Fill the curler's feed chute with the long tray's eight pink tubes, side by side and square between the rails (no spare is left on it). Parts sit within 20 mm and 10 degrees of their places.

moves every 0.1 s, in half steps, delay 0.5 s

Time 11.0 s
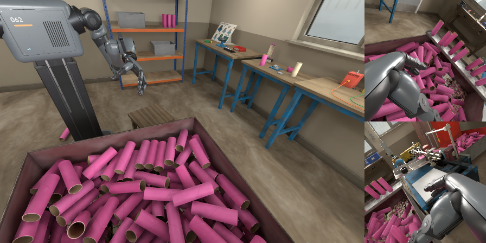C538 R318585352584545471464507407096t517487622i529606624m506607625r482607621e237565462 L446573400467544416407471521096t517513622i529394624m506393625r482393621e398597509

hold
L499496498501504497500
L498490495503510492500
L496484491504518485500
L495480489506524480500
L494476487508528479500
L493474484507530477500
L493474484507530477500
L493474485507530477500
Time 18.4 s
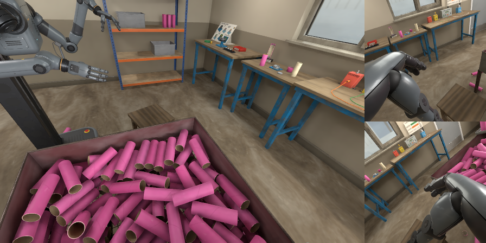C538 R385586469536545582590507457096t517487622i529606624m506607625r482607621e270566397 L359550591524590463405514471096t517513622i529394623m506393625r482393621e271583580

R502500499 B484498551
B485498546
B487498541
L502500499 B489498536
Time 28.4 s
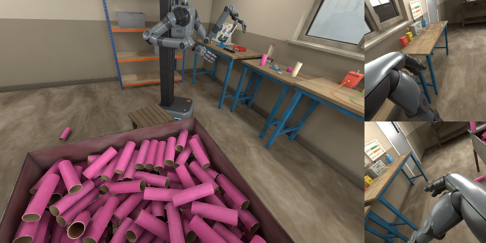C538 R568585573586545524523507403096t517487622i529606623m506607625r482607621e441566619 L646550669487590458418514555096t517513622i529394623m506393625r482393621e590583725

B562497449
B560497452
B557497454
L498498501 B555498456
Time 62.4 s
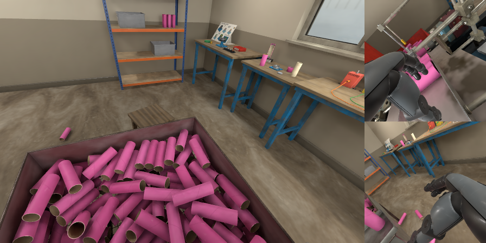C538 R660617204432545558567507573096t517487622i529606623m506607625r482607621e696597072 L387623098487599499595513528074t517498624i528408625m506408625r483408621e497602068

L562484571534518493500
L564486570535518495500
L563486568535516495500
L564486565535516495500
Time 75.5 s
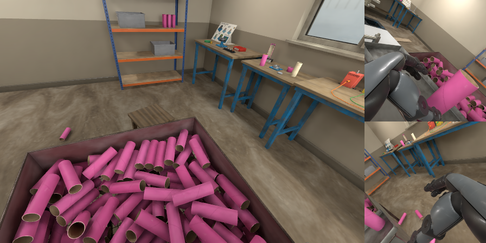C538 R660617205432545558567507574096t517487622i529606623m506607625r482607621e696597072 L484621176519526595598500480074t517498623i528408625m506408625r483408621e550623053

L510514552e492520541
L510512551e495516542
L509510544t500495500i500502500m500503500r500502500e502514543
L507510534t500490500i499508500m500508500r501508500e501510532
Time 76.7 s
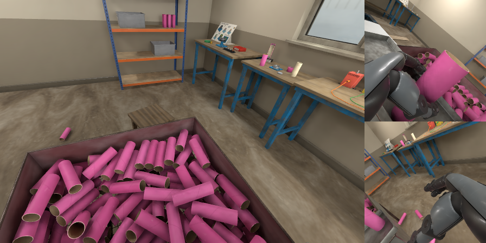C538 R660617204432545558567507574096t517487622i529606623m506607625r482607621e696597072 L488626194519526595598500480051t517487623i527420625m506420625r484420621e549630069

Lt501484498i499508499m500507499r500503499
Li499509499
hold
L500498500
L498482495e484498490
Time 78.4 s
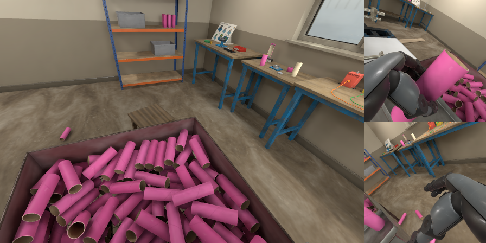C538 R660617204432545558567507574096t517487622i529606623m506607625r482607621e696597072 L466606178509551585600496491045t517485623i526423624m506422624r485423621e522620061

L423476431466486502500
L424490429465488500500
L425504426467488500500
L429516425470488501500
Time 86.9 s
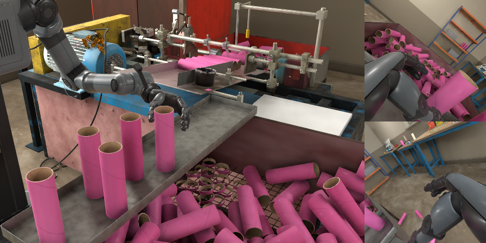C527 R353618424589545489484507402096t517487622i529606623m506607625r482607621e251598515 L490622498495526403400500505074t517499623i528408625m506408625r483408621e399628601

L497512453t500495500i500504500m500503500r500502500
L497510465500500500500t500490500i499509500m500508500r501508500
L498508475t500486500i499513500m500512500r501512500
Lt500498500i500502500m500504500r501507500
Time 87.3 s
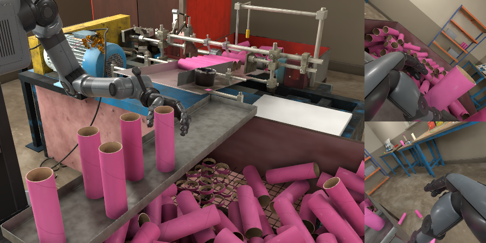C527 R353618424589545489484507402096t517487622i529606623m506607625r482607621e251598515 L489624490495526403400500505074t517499623i528408625m506408625r483408621e398631592

L500500498t500495500i500502500m500501500r501506500
Lt500499500i500502500m500502500r500502500
Lt500496500i500505500m500505500r500505500
Lt500496500i500505500m500505500r500505500
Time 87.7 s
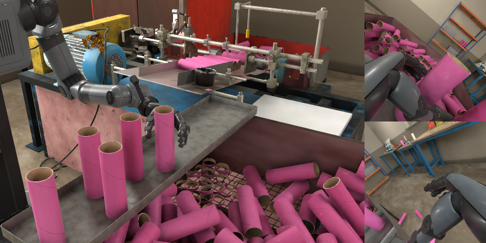C527 R353618424589545489483507402096t517487622i529606623m506607625r482607621e251598515 L488627480494526404400500506057t517490623i527417625m506416625r484415621e398632585

Lt500501500i500505500m500505500r500505500
Li500501500m500500499r500499500
Lt500493500i500502500m500501500r500501500
Lt501485499i500504500m500501500r500501500
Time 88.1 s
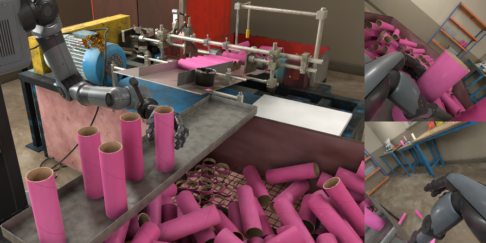C527 R353618424589545489484507402096t517487622i529606623m506607625r482607621e251598515 L488627480494526404400500506052t517487623i527419625m506418625r484420621e398632585

Lt501482498i499507499m500504499r500503499
Li499508499m500505499
Lt500484498i499510499m500507499
hold
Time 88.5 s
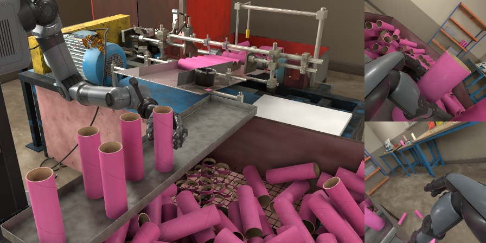C527 R353618424589545489484507402096t517487622i529606623m506607625r482607621e251598515 L488627480494526404400500506050t517489623i526423625m506422624r485423621e398632585

hold
hold
L501480506
L504460515
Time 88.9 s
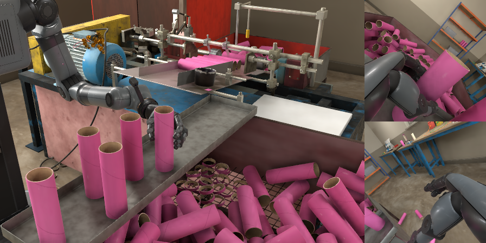C527 R353618424589545489484507402096t517487622i529606623m506607625r482607621e251598515 L488627480494526404400500506046t517485624i526422625m506422624r485423621e398632585

L510444528504496501500e516494517
L517440545510494504500e521492521
L528444565515490506500e524488526
L538456581521486507500
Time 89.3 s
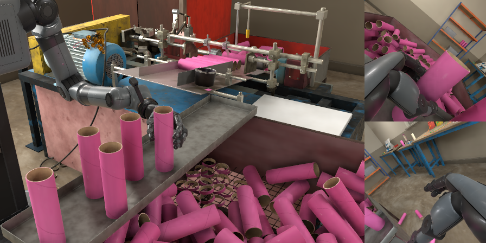C527 R353618424589545489484507402096t517487622i529606623m506607625r482607621e251598515 L488627480494526404400500506046t517485624i526423625m506422625r485423621e399632585

L543468590525484508500
L544476596527484508500
L542480597527484508500
L539480599527484508500
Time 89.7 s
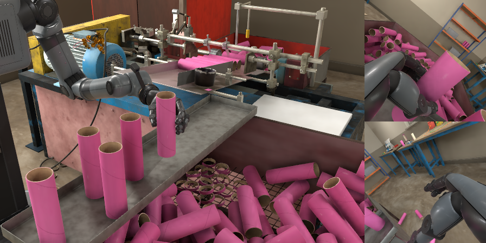C527 R353618424589545489484507402096t517487622i529606623m506607625r482607621e251598515 L492614490498532405400497501046t516485624i526423625m506422625r485423621e402630589

L535482601527484508500
L533482600525484508500t502483497r500502500e529468545
L531482602525484508500
L529482604527484510500
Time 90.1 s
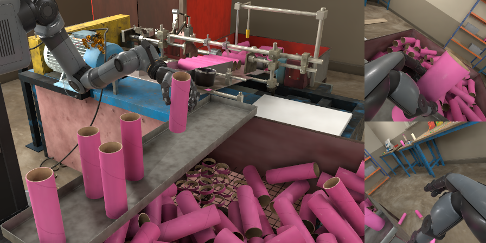C527 R353618424589545489484507402096t517487622i529606623m506607625r482607621e251598515 L501609508506548412401493489046t516485624i526423625m506422625r485423621e409626597

L525484603527484510500
L523484603527484508500
L518484604527484508500
L516482604525484508500
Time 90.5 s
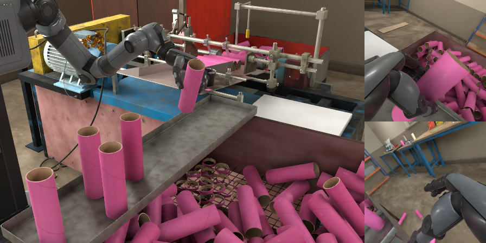C527 R353618424589545489484507402096t517487622i529606623m506607625r482607621e251598515 L509606530513564425404490475046t517485624i526423625m506422625r485423621e415620607

L514484603525484508500
L512486605527484508500e506462537
L510490605527484508500e502462537
L506494604525484508500e499468532
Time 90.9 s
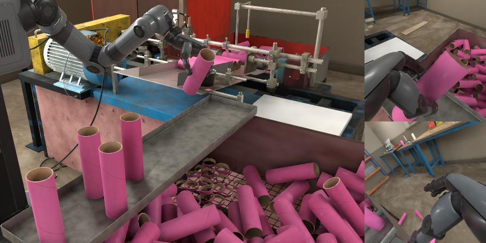C527 R353618424589545489484507402096t517487622i529606623m506607625r482607621e251598515 L515603553516579441408490462045t517485624i526423625m506422625r485423621e419613614

L502504604525484508500e491476531
L500516603525484508500e485480530
L498524603525484508500
L494526602525484508500
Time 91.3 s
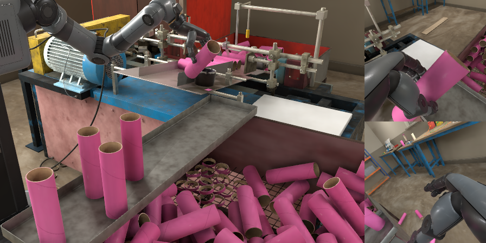C527 R354618424589545489484507402096t517487622i529606623m506607625r482607621e251598515 L518601577517589459414493449045t517485624i526423625m506422625r485423621e420605621

L492528602525484508500
L490528602525484508500
L487530599525484508500
L485532599525484508500e476482525
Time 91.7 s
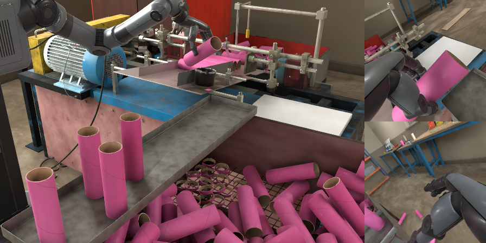C527 R353618424589545489484507402096t517487622i529606623m506607625r482607621e251599515 L519603600516596478421499439045t517485624i526423625m506422625r485423621e417601628

L482532600525484508500
L478532600525484508500
L477534598525484508500
L473536595525484508500
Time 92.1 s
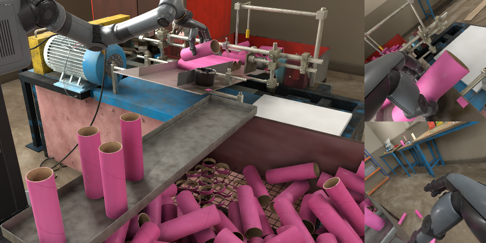C527 R353618424589545489484507402096t517487622i529606623m506607625r482607621e251599515 L517609623511599498429506430045t517485624i526423625m506422625r485423621e413599633

L474540589525486508500e482490513
L475540581521486507500e484490512
L480532562516490504500
L486522538512494504500
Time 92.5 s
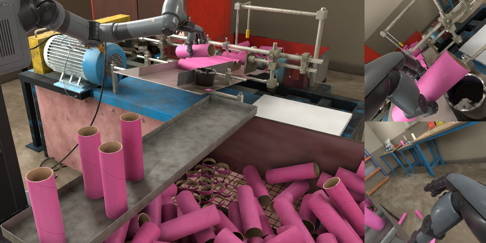C527 R353618424589545489484507402096t517487622i529606623m506607625r482607621e251598515 L512617648503598519438517424045t517485624i526423625m506422625r485423621e408596637

L493510517
hold
hold
hold
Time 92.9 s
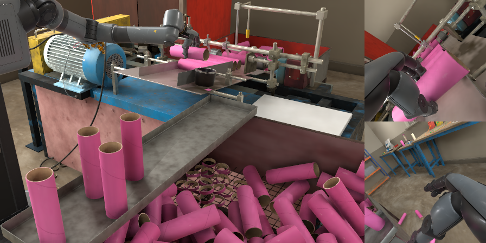C527 R353618424589545489484507402096t517487622i529606623m506607625r482607621e251598515 L507625665496594533444525421045t517485624i526423625m506422625r485423621e405594639

L498518500500498500500
L498536500502498500500
L500552500
L500558500
L498554500
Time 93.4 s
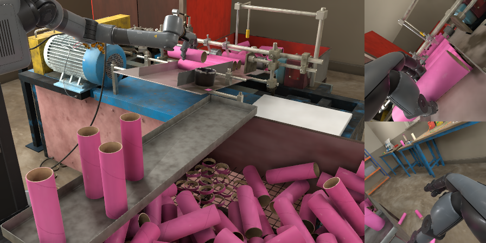C527 R353618424589545489484507402096t517487622i529606623m506607625r482607621e251598515 L506627668495593536445527421045t517485624i526423625m506422625r485423621e404594639

L500542500t501488499i500507499m500505499r500501500
L500530500t500496500i500502500m500502500e502504498
L500520500t500501500i500499500m500499500r500499500
Lt500501500i500498500m500498500r500498500
